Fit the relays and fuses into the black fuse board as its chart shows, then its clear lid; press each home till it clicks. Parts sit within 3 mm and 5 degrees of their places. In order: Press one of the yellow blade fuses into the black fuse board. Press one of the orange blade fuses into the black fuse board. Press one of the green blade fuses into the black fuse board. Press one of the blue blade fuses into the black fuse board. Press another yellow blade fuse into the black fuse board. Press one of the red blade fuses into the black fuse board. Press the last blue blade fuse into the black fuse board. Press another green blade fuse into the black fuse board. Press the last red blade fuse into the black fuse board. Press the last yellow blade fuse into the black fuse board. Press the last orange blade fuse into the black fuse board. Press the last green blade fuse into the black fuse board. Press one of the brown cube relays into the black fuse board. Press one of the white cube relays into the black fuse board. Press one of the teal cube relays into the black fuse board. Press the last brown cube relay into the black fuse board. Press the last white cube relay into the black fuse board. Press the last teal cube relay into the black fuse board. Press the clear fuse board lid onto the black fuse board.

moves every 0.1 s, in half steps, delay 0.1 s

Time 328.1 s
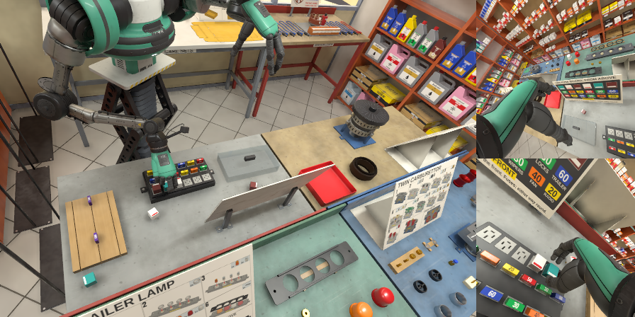C548 R470700387500600500547500412037t515520625i524572625m506572625r490542558l478541552e372655421 L520582405500600500413500549096t515512623i521394624m504394625r487393622l472396602e514576490

R618486521500462500500r500499503l500499503e590518468
R634498526500452500500r500500502l500500502e600512462
R637498527502448499500r500500502l501499502
R636498525502446499500r500500502l501500502
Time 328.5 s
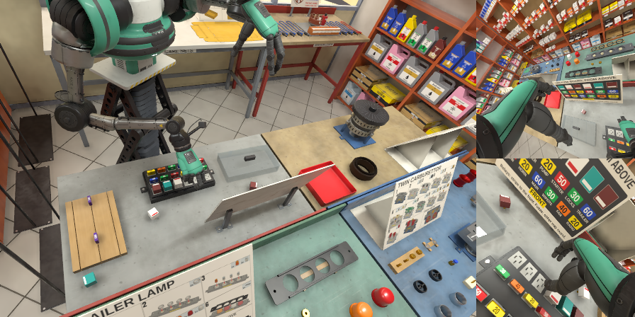C548 R494697391499600499569500427048t515515625i524578625m506578625r490541562l478539556e389658414 L521582405500600500413500549096t515512623i521394624m504394625r487393622l472396602e514576490

R636498525502446499500r500500502
R636500525501446497500l500500502
R636500525501446497500r500500501
R634500526501446497500r500499501l500500501
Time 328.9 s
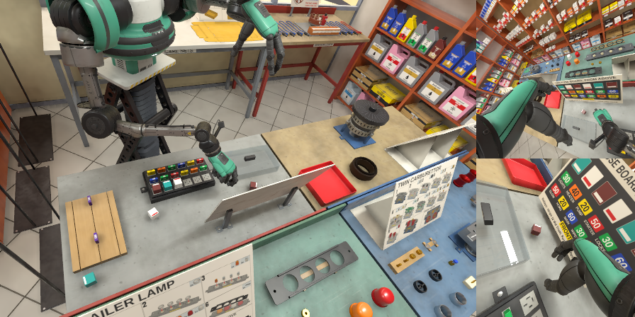C548 R522698396499600500591501459048t515515625i524578625m506578625r490541565l479539559e412656408 L520582405500600500413500549096t515512623i521394624m504394625r487393622l472396602e514576490

R630500528501450497500e618440480
R614506523501462497500e609438492
R592514515501476497500e593444514
R556528511e560466523
